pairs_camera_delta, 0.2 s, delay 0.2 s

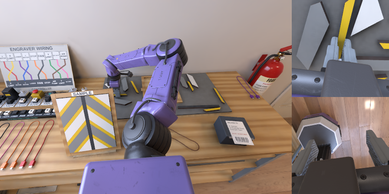R 348 577 54, 0 71 71, 7 70 -71, 94. L -172 -19 816, 0 71 71, -7 -70 71, 12. Base. Head 86 45. Camera 592, 0 -71 -71

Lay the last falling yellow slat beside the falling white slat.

L: position x=+1 y=-14 z=-15 rotation rx=+0.1 ry=+0.0 rz=+0.0 grip=-3
